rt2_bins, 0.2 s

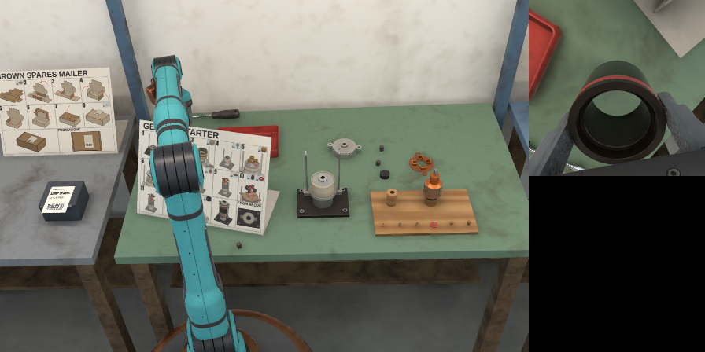R 678 -94 138, 0 0 -100, -40 91 0, 80. Base. Camera -961 81 1391, 71 -20 -68, -33 -94 -7

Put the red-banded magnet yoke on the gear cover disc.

0 108 110 155 128 128 128 93 128 128 128
